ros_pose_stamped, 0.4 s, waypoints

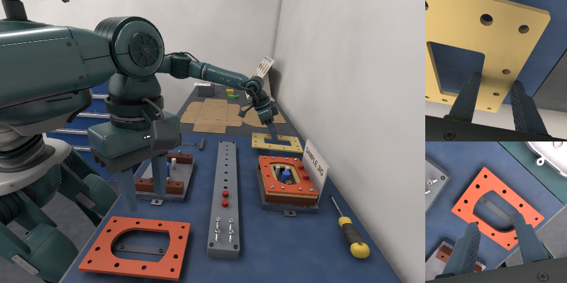R 407 -285 976, 0 0 -100, -61 -80 0, 40. L 719 277 855, 47 -4 -88, 10 100 1, 36. Base. Camera 519 -551 1202, -5 90 -43, 100 7 4
right_pose: {position: {x: 0.4066, y: -0.2849, z: 0.9760}, orientation: {x: -0.947, y: 0.320, z: 0.000, w: 0.001}}
right_gripper: {position: 0.0403}
left_pose: {position: {x: 0.7194, y: 0.2770, z: 0.8546}, orientation: {x: 0.049, y: 0.968, z: -0.006, w: 0.244}}
left_gripper: {position: 0.0357}
base: {forward: 0.0000, left: 0.0000, turn_left: 0.000}

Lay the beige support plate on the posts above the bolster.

right_pose: {position: {x: 0.4064, y: -0.2848, z: 0.9762}, orientation: {x: -0.947, y: 0.320, z: 0.000, w: 0.001}}
left_pose: {position: {x: 0.6345, y: 0.2003, z: 0.8994}, orientation: {x: 0.253, y: 0.936, z: -0.061, w: 0.236}}
left_gripper: {position: 0.0004}
base: {forward: 0.0001, left: -0.0001, turn_left: 0.000}
